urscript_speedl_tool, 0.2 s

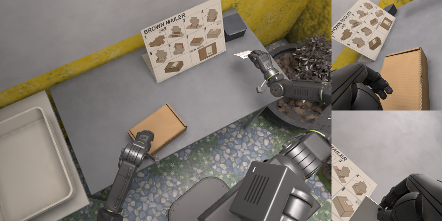R 387 1075 675, -38 57 72, -27 -82 51, 0, tips 13 36 104, 18 45 105, 3 44 105, -11 39 101, -23 41 92. L -70 1099 271, 4 100 -4, -23 -3 -97, 28, tips 13 -19 104, 17 -60 106, 3 -60 105, -11 -61 102, -23 -62 92. Base. Camera 2050, 0 93 36, 100 0 0

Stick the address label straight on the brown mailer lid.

speedl(in_tool([0.235, -0.021, -0.027, 0.00, 0.19, -0.12]), a=5) # right
rq_move(255) # right
set_thumb([0.000, 0.000, 0.000]) # right
set_index([0.000, 0.000, 0.000]) # right
set_middle([0.000, 0.000, 0.000]) # right
set_ring([0.000, 0.000, 0.000]) # right
set_little([0.000, 0.000, 0.000]) # right
speedl(in_tool([0.000, 0.000, 0.000, 0.00, 0.00, 0.00]), a=5) # left
rq_move(165) # left
set_thumb([0.000, 0.000, 0.000]) # left
set_index([0.000, 0.000, 0.000]) # left
set_middle([0.000, 0.000, 0.000]) # left
set_ring([0.000, 0.000, 0.000]) # left
set_little([0.000, 0.000, 0.000]) # left
set_base([0.000, 0.000, 0.00])
